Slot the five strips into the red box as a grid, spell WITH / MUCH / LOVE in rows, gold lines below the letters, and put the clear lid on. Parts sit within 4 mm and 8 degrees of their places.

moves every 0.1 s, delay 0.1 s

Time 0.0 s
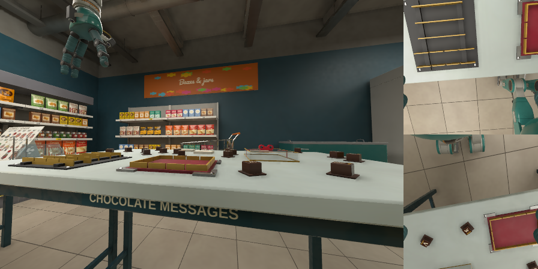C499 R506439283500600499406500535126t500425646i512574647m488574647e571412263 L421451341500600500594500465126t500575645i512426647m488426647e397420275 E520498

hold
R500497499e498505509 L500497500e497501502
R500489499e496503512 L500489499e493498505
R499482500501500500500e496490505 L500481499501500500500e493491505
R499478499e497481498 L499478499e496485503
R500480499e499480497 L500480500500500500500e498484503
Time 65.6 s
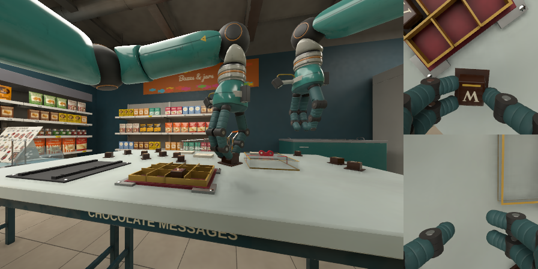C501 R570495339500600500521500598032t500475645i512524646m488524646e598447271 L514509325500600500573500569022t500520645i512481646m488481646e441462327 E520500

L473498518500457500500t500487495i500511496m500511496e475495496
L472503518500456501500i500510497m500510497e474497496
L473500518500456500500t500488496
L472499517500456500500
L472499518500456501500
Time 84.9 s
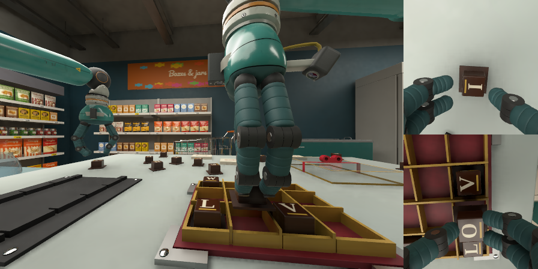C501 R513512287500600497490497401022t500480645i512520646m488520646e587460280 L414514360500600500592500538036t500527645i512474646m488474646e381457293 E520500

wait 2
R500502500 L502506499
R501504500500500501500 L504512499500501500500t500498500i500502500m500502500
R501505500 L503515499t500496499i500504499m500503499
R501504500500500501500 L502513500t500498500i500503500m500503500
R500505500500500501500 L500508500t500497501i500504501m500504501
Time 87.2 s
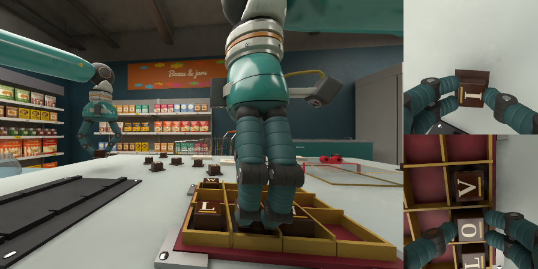C501 R514519287498600497490497401028t500477645i512522646m488522646e589464280 L421511357500600500591500541022t500520645i512481646m488481646e381457293 E520500

R501490500t500499500 L546496476500486501500t500486495
R502480500t500498500i500501500m500501500 L547499476500484500500e510500512
R506472498 L547500475499483500500
R512469497 L547499475499482500500t500487495i500511496m500511496
R521473496 L547500476500482500500
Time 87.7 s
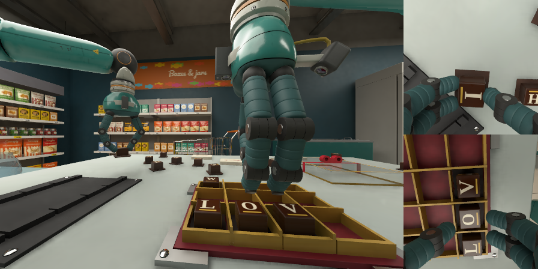C501 R516509287498600497490497401031t500475645i512524646m488524646e590459279 L446509343499600500576501565022t500520645i512481646m488481646e386457299 E520500

R529480494 L547500476500482500500m500510497
R539487492501500499500e534493476 L548500475500483500500i500510497
R546492490e539496469 L548500475499483500500e530503525
R550493489e542500464 L547500475499482500500e534501524
R552494489500500499500e541501459 L547499476500482499500e537501523
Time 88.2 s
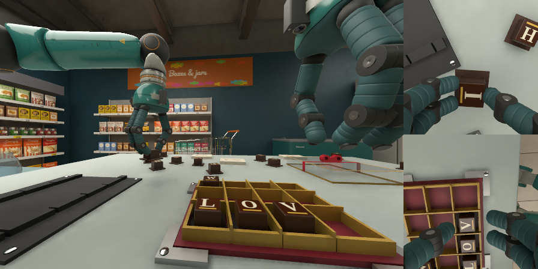C501 R536500283499600499490499401032t500475645i512524646m488524646e606455268 L472509330498600498551502586023t500520645i512481646m488481646e399459312 E520500

R553496489e538502455 L547501475500482499500e541502522
R552495490501500499500 L547500476500482500500e545498519
R552495489 L547500476499483500500
R552494489 L547500476499484499500
R551494490500500499500 L545501476500487499500
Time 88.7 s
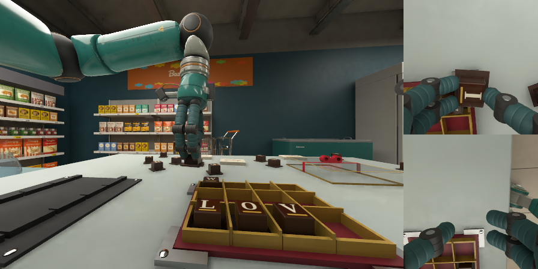C501 R565497277499600500490500401032t500475645i512524646m488524646e626456242 L498509316499600497520503598023t500520645i512481646m488481646e423459324 E520500

R548495491 L540501479500491499500
R538496492 L529503485500495500500
R526497494500500499500 L517505491
R513498498 L507505496
L502505499500500499500
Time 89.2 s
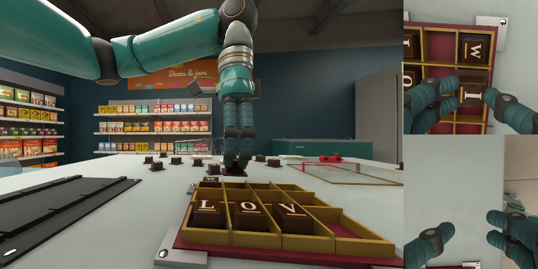C501 R585495272499600500490500401032t500475645i512524646m488524646e633455219 L514511308499600497509503600023t500520645i512481646m488481646e443460327 E520500

L500504501
hold
L500501500
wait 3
L500501500
L500503501499500499500
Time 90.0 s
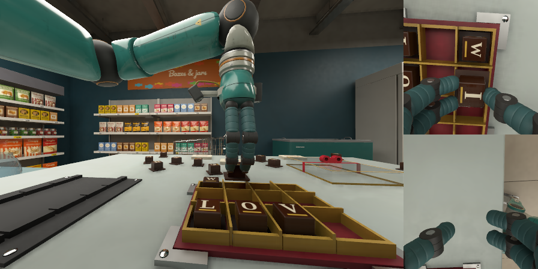C501 R586495272500600500490500401032t500475645i512524646m488524646e633455218 L515512308500600497509503600023t500520645i512481646m488481646e443461327 E520500

L500505501
L500505501499500499500
L500505500
L500505500
L500506500
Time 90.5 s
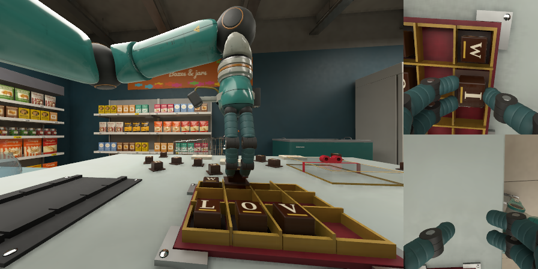C501 R586495272500600500490500401032t500475645i512524646m488524646e633455218 L515515308501600495509505600023t500520645i512481646m488481646e442462327 E520500

L500507500
L500507500
L500505500
hold
hold
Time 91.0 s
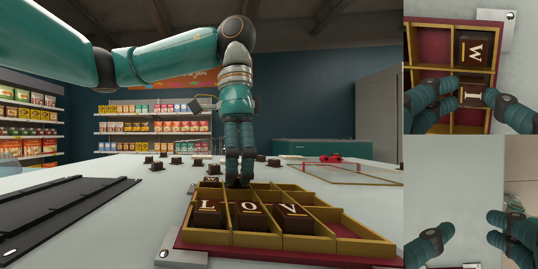C501 R586495272500600500490500401032t500475645i512524646m488524646e633455218 L515518308501600495509505600023t500520645i512481646m488481646e442464328 E520500

L500500500
hold
Lt500491497i500508498m500508498
Lt500497499i500503499m500503499
L500501500t500501500i500499500m500499500
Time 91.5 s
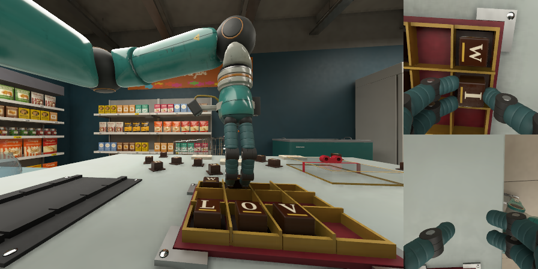C501 R586495272500600500490500401032t500475645i512524646m488524646e633455218 L515518308501600495509504600023t500521645i512481646m488481646e442464328 E520500

Lt500502500i500498500m500498500
Lt500503500i500497500m500497500
Lt500502500
L500498500
L500492500i500498500m500498500
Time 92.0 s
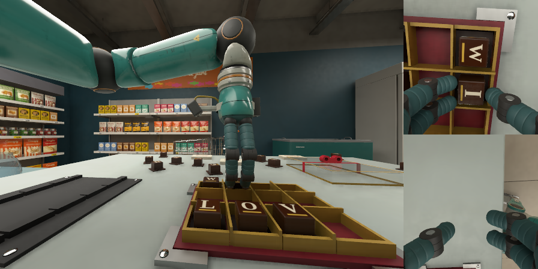C501 R586495272500600500490500401032t500475645i512524646m488524646e633455218 L515519308501600495509504600029t500524645i512478647m488478647e442465328 E520500

L498485503t500502500i500497500m500497500
L493483511500498500500i500497500
L487485522500494500500t500502500
L479491537500485500500m500499500
L473496547501477500500t500501500e469495495
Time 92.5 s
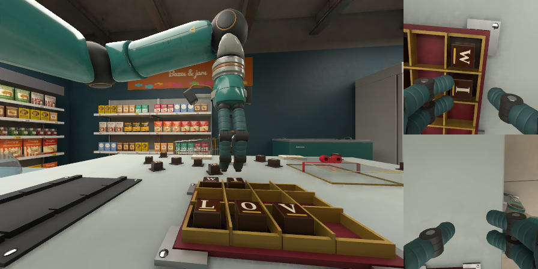C501 R586495272500600500490500401032t500475645i512524646m488524646e633455218 L512512313501600496505504600034t500526645i512475647m488475647e438461327 E520500

L469499554501472501500e469495494
L467499556501470501500
L467500557502469501500
L467500557502469501500
L467500557501469501500
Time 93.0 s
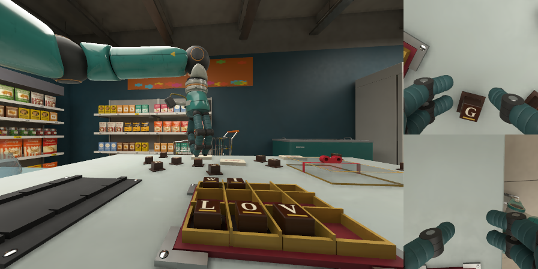C501 R586495272500600500490500401032t500475645i512524646m488524646e633455218 L495511342502600498454503589036t500527645i512474647m488474647e423460324 E520500

L468500556501470501500
L472500550502475501500
L476502542502481501500
L483505530501489501500
L490507519
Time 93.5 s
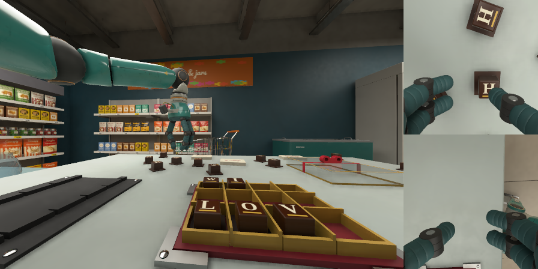C501 R586495272500600500490500401032t500475645i512524646m488524646e633455218 L478511371501600499417501556036t500527645i512474647m488474647e422461324 E520500

L496507509
L499506502
L501504500
hold
hold
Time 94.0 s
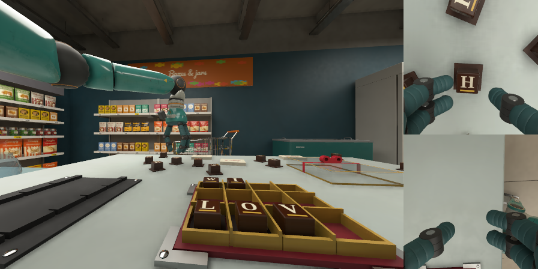C501 R586495272500600500490500401032t500475645i512524646m488524646e633455218 L476515376500600500415500553036t500527645i512474647m488474647e423463324 E520500

hold
hold
L501507499
L502515499i500501500
L502517499t500496499i500504499m500503499
L501514500t500497500i500504500m500504500
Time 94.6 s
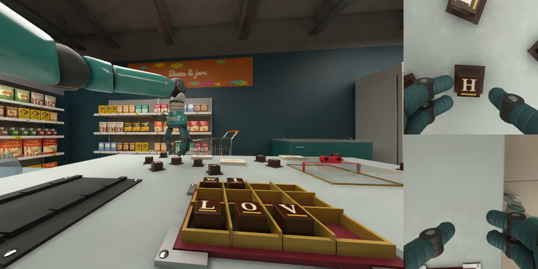C501 R586495272500600500490500401032t500475645i512524646m488524646e633455218 L476518376500600500415500553036t500527645i512474647m488474647e423464324 E520500

L500509500t500496500i500505500m500505500
L501504500t500497500i500504500m500504500
Lt500496500i500504500m500504500
L500500500t500497499i500503499m500503499
Lt500487496i500510497m500510497
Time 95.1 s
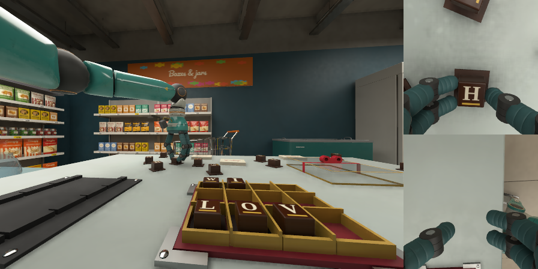C501 R586495272500600500490500401032t500475645i512524646m488524646e633455218 L477522376500600500415500553026t500522645i512480647m488479647e423466325 E520500

Lt500479491i500517494m500516494
L500498500t500479491i500517494m500516494
L500489500i500517494m500517494
L501480499500501500500t500481493m500516495
L506475493500504500500t500482493i500516494m500515495
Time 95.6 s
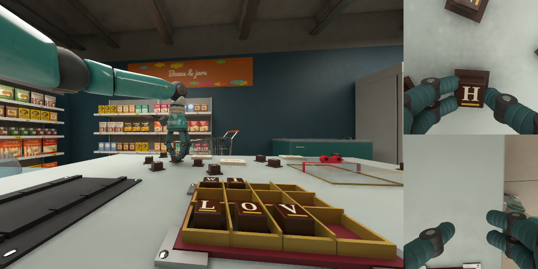C501 R586495272500600500490500401032t500475645i512524646m488524646e633455218 L477519376500600500415500553022t500520644i512481646m488481646e423465324 E520500

L512475485500509500500i500515495
L520482476500521500500t500483493i500514495m500514495
L527490469500533501500t500483494e505493501
L531495465499541501500t500484494m500513495e508495501
L532499464499544500500i500513495e511498503
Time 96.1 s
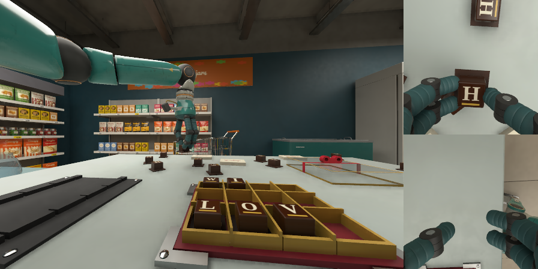C501 R586495272500600500490500401032t500475645i512524646m488524646e633455218 L487509364500600501442499582022t500520645i512481646m488481646e424461324 E520500

L531501464499545500500
L531500464499546500500i500513496m500512496
L531499464499546500500t500484494
L531500464499545500500
L531500464499545500500
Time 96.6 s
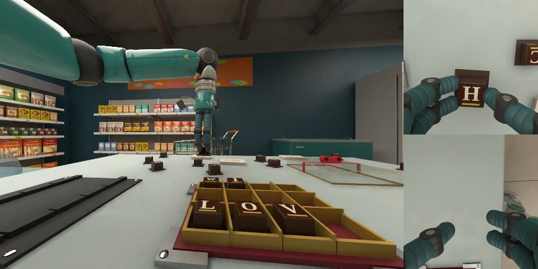C501 R586495272500600500490500401032t500475645i512524646m488524646e633455218 L504509344500600500525500597022t500521645i512481646m488481646e432461326 E520500

L531501464499545500500
L531501464499545500500t500485495i500512496
L531500465500545500500e529500501
Re500497498 L531500464500545500500e532498500
L531500464499544501500
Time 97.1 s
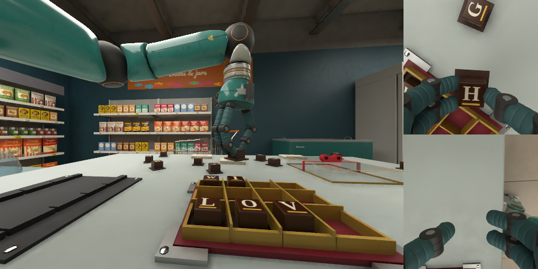C501 R586494273500600500490500401032t500475645i512524646m488524646e633455218 L521508324500600500590500544022t500521645i512481646m488481646e446461327 E520500

L531499465499537500500t500486495m500511497
L529503466499529500500i500511496
L522503475500517500500t500487495
L513505485500506500500m500510496
R500500500 L506506493t500488496i500510497
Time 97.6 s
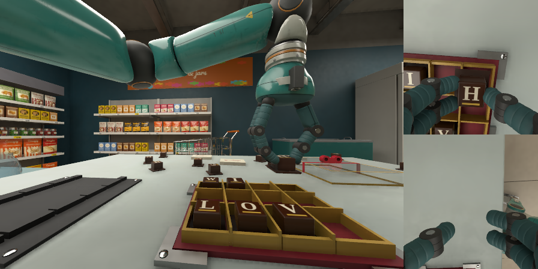C501 R586495272500600500490500401032t500475645i512524646m488524646e633455218 L536510307499600499600501492023t500521645i512481646m488481646e464462325 E520500

L502505498m500510497
L500504500
Lm500510497
hold
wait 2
L501502501
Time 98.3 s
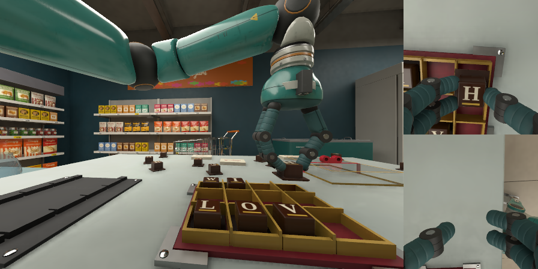C501 R586495272500600500490500401032t500475645i512524646m488524646e633455217 L537512306500600499600500492023t500521645i512481646m488481646e466464325 E520500

L501504501500500501500
L501505500
L500505500501500501500
L500506500
L500506499
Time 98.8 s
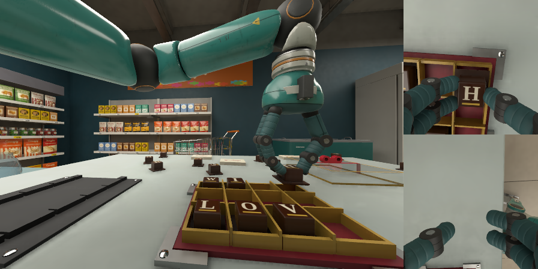C501 R586495272500600500490500401032t500475645i512524646m488524646e633455217 L537514306499600499600501492023t500521645i512481646m488481646e466464325 E520500

L500507500
L500507500
L500506500
L500505500
hold
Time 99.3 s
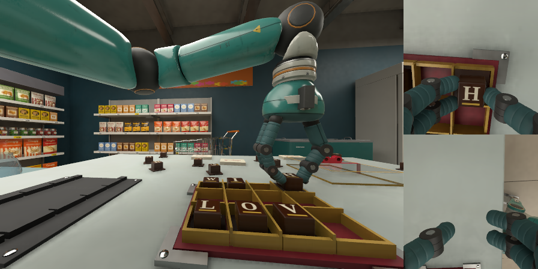C501 R586495272500600500490500401032t500475645i512524646m488524646e633455217 L537518306498600500600502492023t500521645i512481647m488481646e467466325 E520500

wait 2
L500500500t500494498i500505498m500505498
L500501500t500499500i500501500m500501500
Lt500502500i500498500m500498500
Lt500503500i500497500m500497500
Li500497500m500497500
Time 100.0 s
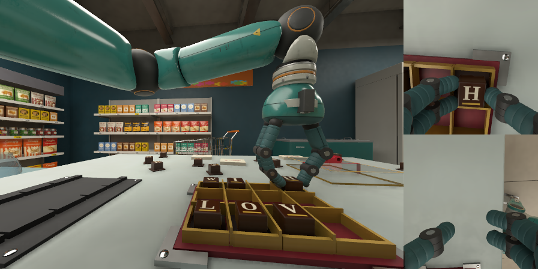C501 R586495272500600500490500401032t500475645i512524646m488524646e633455217 L537519306498600500600502492025t500522645i512480647m488480647e467467325 E520500

L500498500
L500492500i500498500m500498500
L499485502t500502500i500496500m500497500
L493483510m500497500
L487486519t500502500
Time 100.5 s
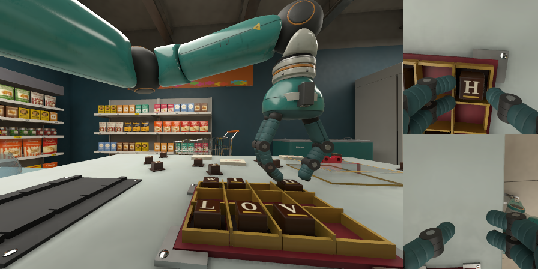C501 R586495272500600500490500401032t500475645i512524646m488524646e633455217 L537515306498600500600502492031t500525645i512476647m488476647e466465325 E520500

L481491530499501500500
L476495538t500501500
L473498542
L472499543
L472500543501501500500
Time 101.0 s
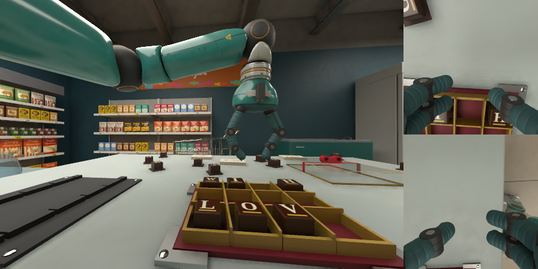C501 R586495272500600500490500401032t500475645i512524646m488524646e633455217 L526511323499600499600501491036t500527645i512474647m488474647e453464327 E520500

L473500542
L473500542
L473499542500500500500
L473500542
L473500542500501499500
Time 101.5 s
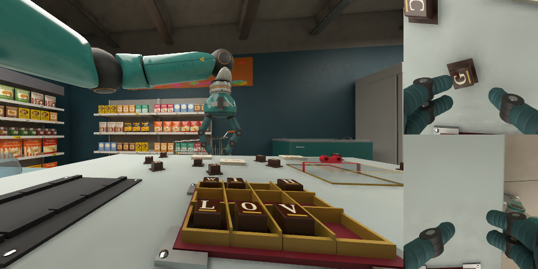C501 R586495272500600500490500401032t500475645i512524646m488524646e633455217 L511511347499600500599501490036t500527645i512474647m488474647e441465328 E520500

L474501540
L477502536
L483505527
L489507517
L495508508
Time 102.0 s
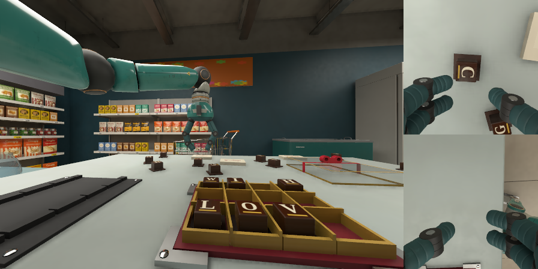C501 R586495272500600500490500401032t500475645i512524646m488524646e633455217 L498512367500600499599500489036t500527645i512474647m488474647e436466327 E520500

L499506502
L501504499
hold
hold
hold
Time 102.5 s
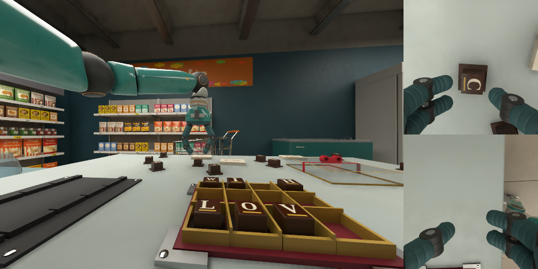C501 R586495272500600500490500401032t500475645i512524646m488524646e633455217 L497515369500600500599500489036t500527645i512474647m488474647e436467327 E520500

hold
L501506500
L502513499500501500500i500501500
L502516499t500496499i500504499m500504499
L501514500t500497500i500504500m500504500
L500509500t500496500i500505500m500505500
